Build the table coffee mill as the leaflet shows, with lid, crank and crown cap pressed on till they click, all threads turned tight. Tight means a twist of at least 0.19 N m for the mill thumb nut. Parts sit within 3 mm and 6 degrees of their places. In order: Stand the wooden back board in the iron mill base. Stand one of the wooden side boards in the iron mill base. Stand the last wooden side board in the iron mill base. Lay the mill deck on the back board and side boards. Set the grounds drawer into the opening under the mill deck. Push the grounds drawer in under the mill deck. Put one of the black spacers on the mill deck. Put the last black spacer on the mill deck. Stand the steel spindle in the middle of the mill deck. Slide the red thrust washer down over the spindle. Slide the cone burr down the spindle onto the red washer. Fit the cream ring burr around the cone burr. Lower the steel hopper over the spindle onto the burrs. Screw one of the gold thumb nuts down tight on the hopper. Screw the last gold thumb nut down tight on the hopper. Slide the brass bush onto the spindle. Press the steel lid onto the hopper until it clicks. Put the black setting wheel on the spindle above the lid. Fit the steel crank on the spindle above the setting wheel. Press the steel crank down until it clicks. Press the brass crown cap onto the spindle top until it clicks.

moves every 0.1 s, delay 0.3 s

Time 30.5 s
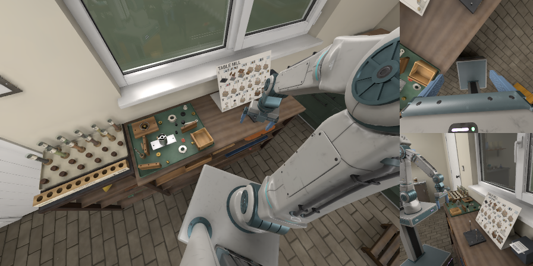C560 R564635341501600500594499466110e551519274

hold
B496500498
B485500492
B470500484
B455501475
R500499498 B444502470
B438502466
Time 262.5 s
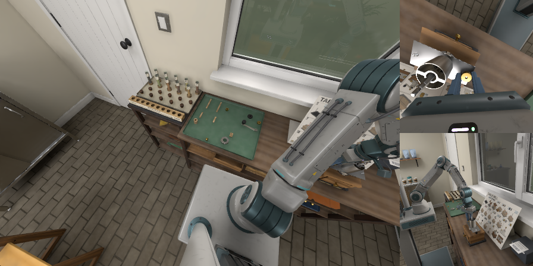C560 R663661302501600500401501488024e592549308

R500499500
R500492500
R500483500
R499475500
R499473500
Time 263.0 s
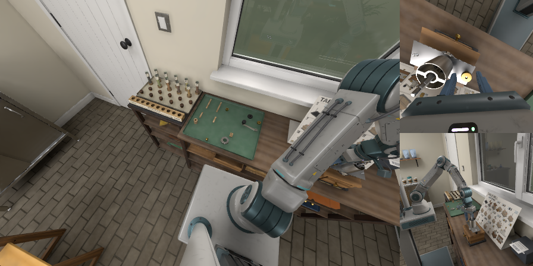C560 R663661302501600500401501488046e592549308

R499476501
R498483503
R494491507500498500500
R489498514500496500500
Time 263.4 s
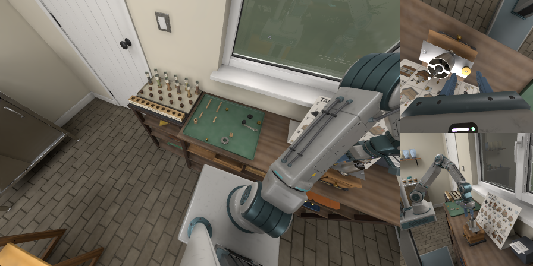C560 R663651302501600500401501488046e589545306

R481506524500493501500e487500510
R475512532500490501500
R467517541500485500500
R463519547500481500500
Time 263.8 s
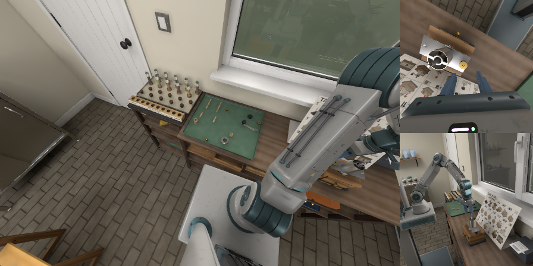C560 R660648306501600500401501485046e585542306

R460520550500479500500
R460520550500478500500
R460520550500477500500
R460520550500476500500
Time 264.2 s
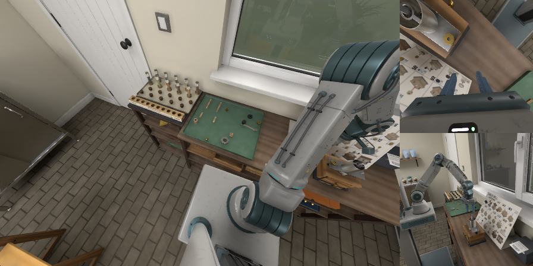C560 R647655323500600500407500463046e578543311

R460520550500476500500
R460520549500477500500
R461519549500478500500
R463519548500479500500
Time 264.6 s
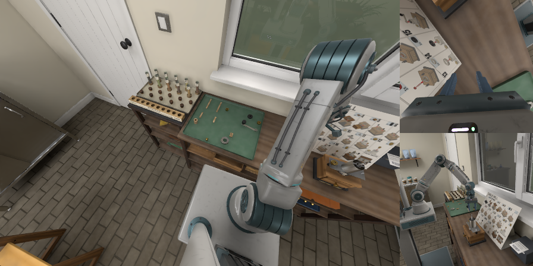C560 R631663343500600500423500436046e570545317

R466517544500482500500
R470515538500486501500
R475513531501490501500
R481510525501493500500
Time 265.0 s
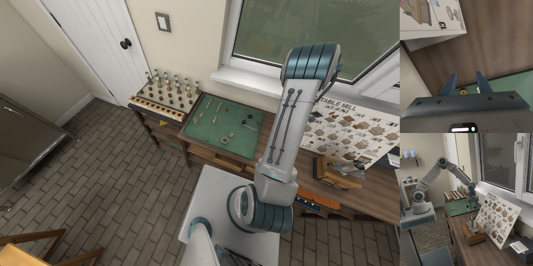C560 R615671362500600499446500416046e563550324

R486507518501495500500
R490504512500496500500
R495503506
hold
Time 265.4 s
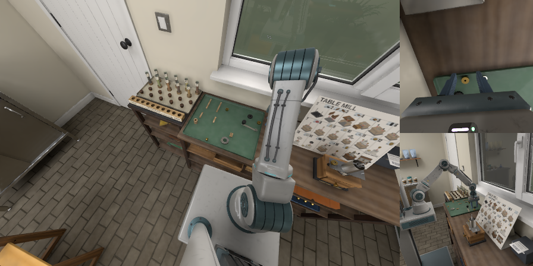C560 R605676374500600500458500409046e558556330

hold
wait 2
R493503503
R487507506
R486514507
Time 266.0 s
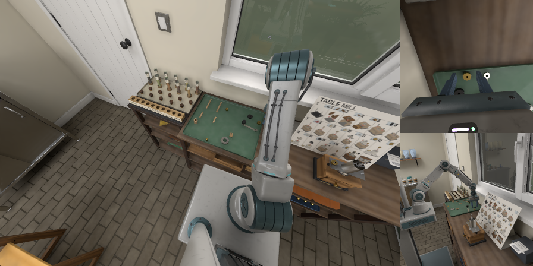C560 R603677377500600500461500408046e557558331

R490519505
R496520501
R499516500
R500509500
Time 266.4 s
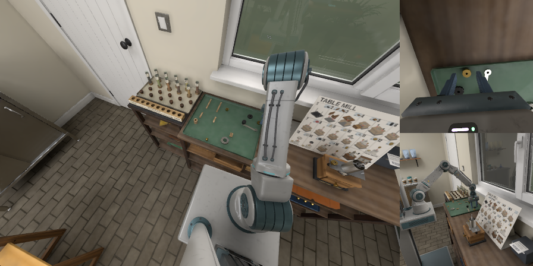C560 R599679379500600500461500408046e556559332

hold
R500500500
hold
hold
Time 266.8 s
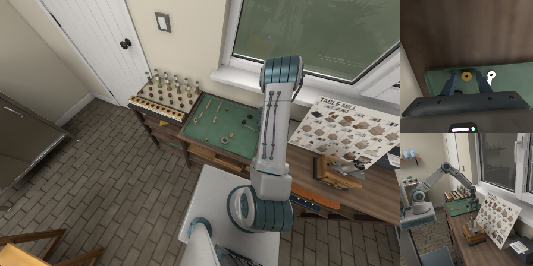C560 R598686379500600500461500408046e556563335

hold
R500500500500500500460
R500500500500500500460
R500500500500500500460
R500500500500500500490
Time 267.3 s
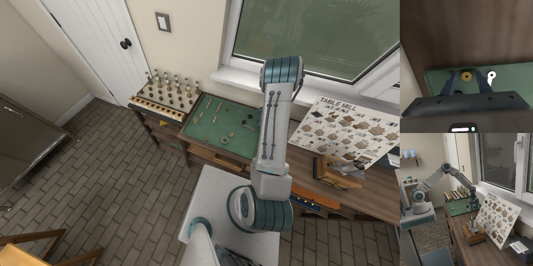C560 R598686379500600500461500408046e556563335

R500499499500500500490
R499491498500499500490
R498482495500497500500
R494470487500492500500
R489463476500485500500
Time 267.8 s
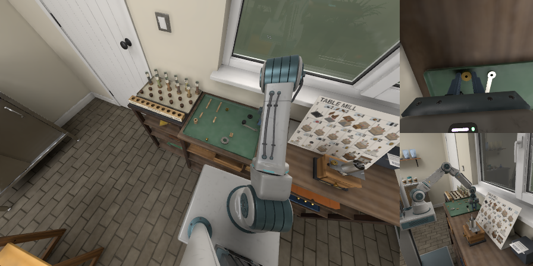C560 R598686379500600500461500408024e556563335

R486453467500478500500e489454464
R485449461500472500500
R491450457500466500500
R501456452499461500500
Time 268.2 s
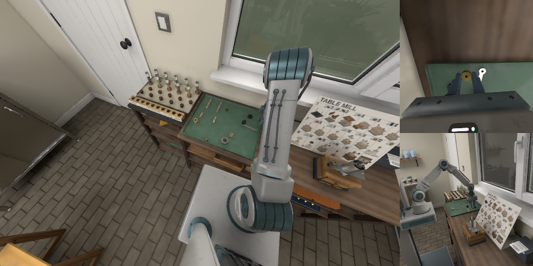C560 R596676374500600500471500404024e554553328

R516467450499459501500
R528479450499458501500
R540491450499458500500
R546497451500458500500
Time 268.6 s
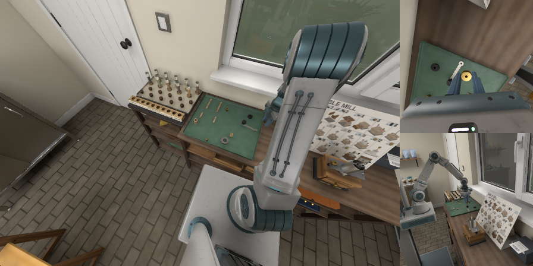C560 R593656358501600501516501401024e553534309

R547500452500458500500
R547500453500458500500
R546500454500458499500
R546499454500458499500
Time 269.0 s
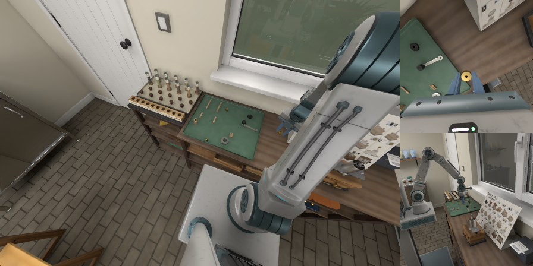C560 R607650338500600500568500426024e563528295

R547499454500458499500
R547500454500458500500
R547500454500458500500
R547500454500458500500
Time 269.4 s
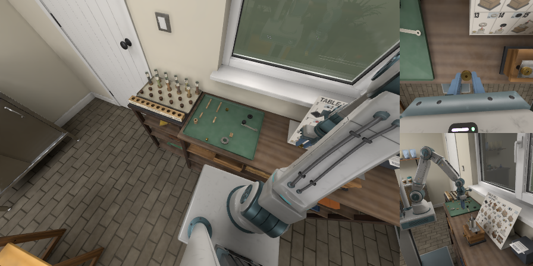C560 R626650319500600500597500476024e575527286

R548500453500458499500
R549500452500458499500
R549500451500459499500
R550500453501459499500
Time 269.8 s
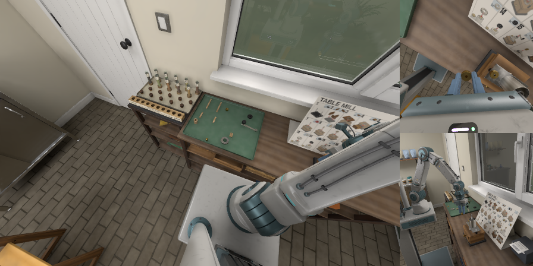C560 R645650300500600500594500533024e587529277

R550501464501459500500
R549503479500460500500
R543505503500464499500
R535507522500469499500e525523506
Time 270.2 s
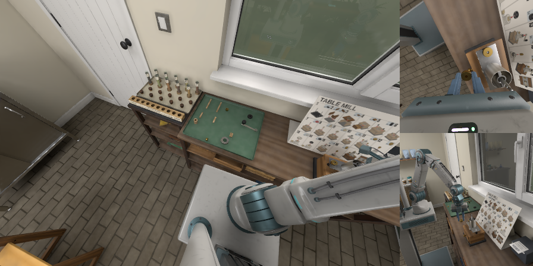C560 R665650280500600500561500579024e599534266

R525506532500477499500
R517505532500484499500
R511503525500490499500
R507502517500493500500
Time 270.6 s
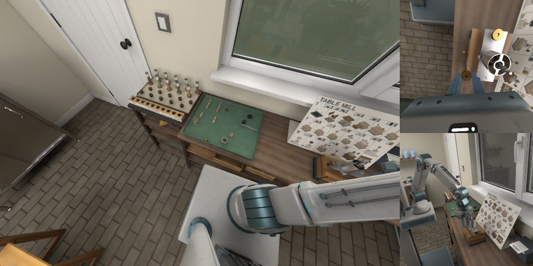C560 R682652279500600500515500599024e611543262

R504501509
hold
hold
hold
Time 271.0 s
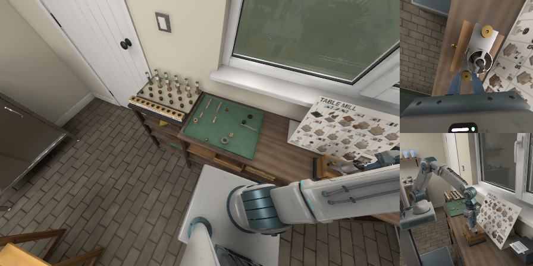C560 R688654289501600500497500600024e616548266

hold
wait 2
R504502500
R508503499
R510504499
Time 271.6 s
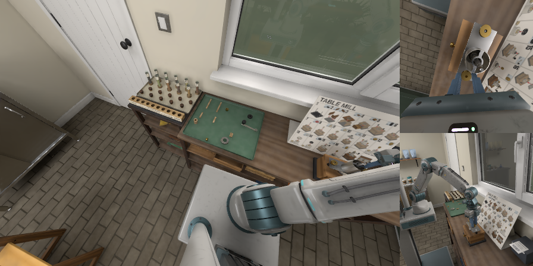C560 R688654290500600500497500600024e616549266

R509503499
R505504500
R502505500
R500506500
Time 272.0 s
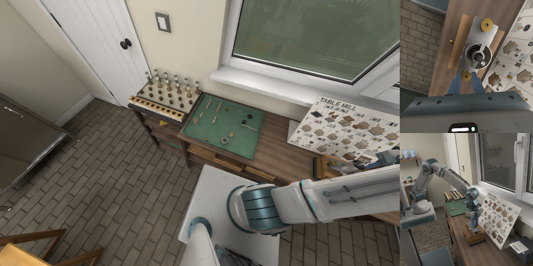C560 R691655290500600500497500600024e618551266

R500505500
R499504500
hold
hold
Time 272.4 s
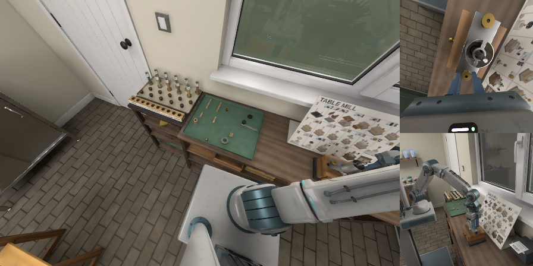C560 R692657289501600500497500600024e620552266

hold
R500501500
R500503500
R500505500
R499504500
R499504500
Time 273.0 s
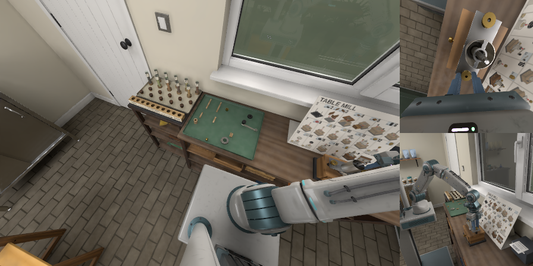C560 R692658289501600500497500600024e620553266

hold
hold
R499503501500511500500
R499502501500525500500
R499502501501540500500
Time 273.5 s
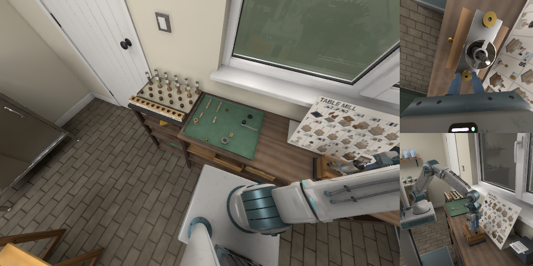C560 R692659289501600500497500600024e620553267

R499502501501551500500
R499502501501557500500
R500501501500559501500
R500501501500559501500
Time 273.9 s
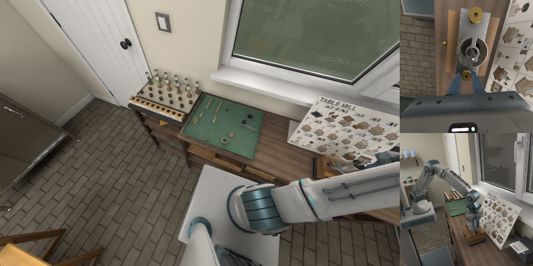C560 R692659289501600500526500596024e619553269

R500501501500559500500
R500501501500559500500e495503522
R500501501500558500500
R501501501501558500500
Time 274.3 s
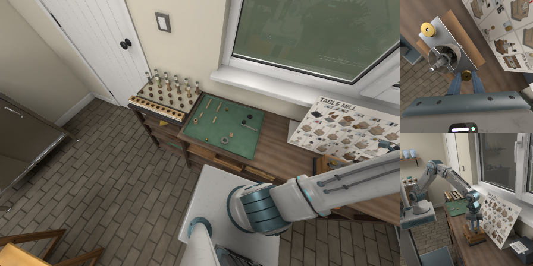C560 R692659289501600500587499549024e618553275

R501501501501558500500
R501501501500559500500
R501501500500559500500
R501501500501558500500
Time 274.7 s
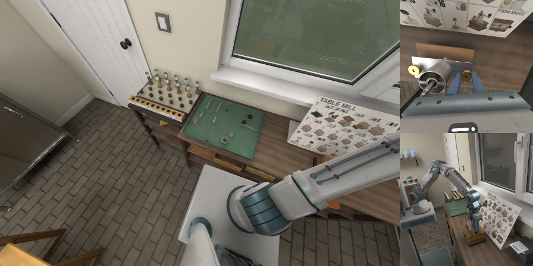C560 R692659289501600500595499470024e616554283

R501501500501554500500e497509518
R502501500500536500500
hold
hold
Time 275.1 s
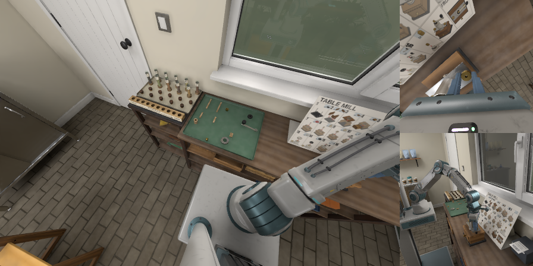C560 R692659289501600500544499410024e615556290

R501501500500500499500
hold
hold
R501501500500511500500
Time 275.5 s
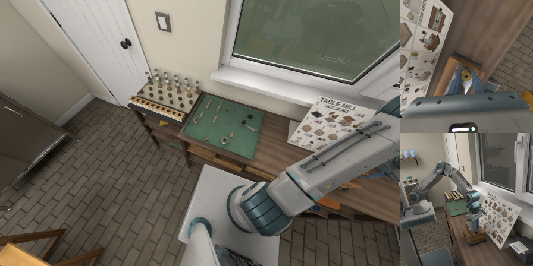C560 R692659289501600499514499401024e614558294

R500501500501524500500
R499501500501540500500
R499501499501550500500
R499500499500556500500
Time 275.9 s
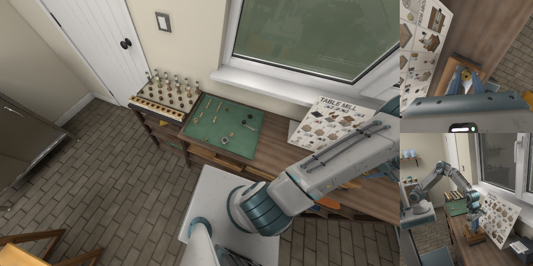C560 R692659289501600499509499400024e614558294

R499500499501558500500
R499500499501559500500
R499500499501558501500e498513517
R499500499501558501500
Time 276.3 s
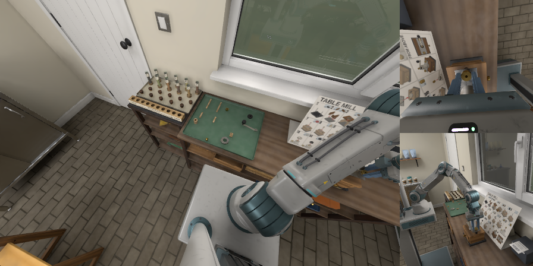C560 R692659289501600499447500415024e612560299

R499500499500558501500
R499500499500558501500
R499500499500558501500
R499500499501558501500
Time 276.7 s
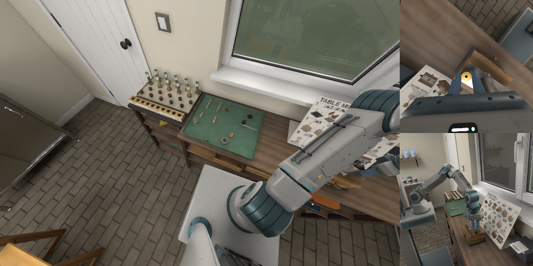C560 R691660289501600500402501480024e611565305

R499500499501558501500e498515513
R498500499501558501500
R498500499500555501500
R498500499500536501500
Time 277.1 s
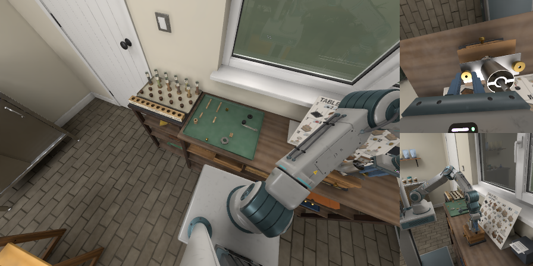C560 R691660289501600500418501557024e610570310

R498500499500515501500
hold
hold
R498500499500500501510
